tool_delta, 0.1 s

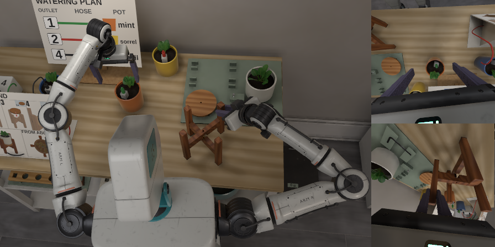R 42 1148 691, -43 72 54, -78 0 -63, 21. L -337 1102 817, 0 100 0, -100 0 1, 128. Base. Camera 1354, -7 87 49, 100 8 0

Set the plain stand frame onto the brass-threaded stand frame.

R512501513499500500479 L500500500
